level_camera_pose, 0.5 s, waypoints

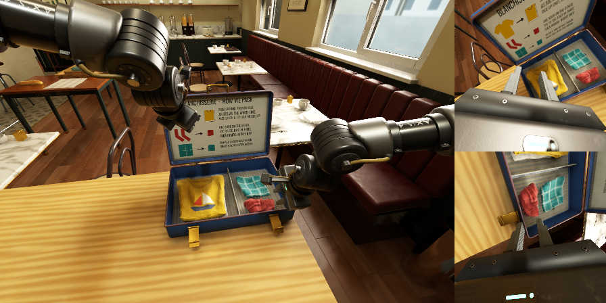R 160 464 405, -15 88 45, -15 -47 87, 27. L -126 263 498, 0 72 69, 83 38 -41, 37. Base. Head 4 36. Camera 636, 0 59 81, 100 0 0
R540616351485588545485453587027 L469566375500572569583538459037 B500500500 E500500

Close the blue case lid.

R542619345483585550486447584018 L473560384504564577569554452034 E500501
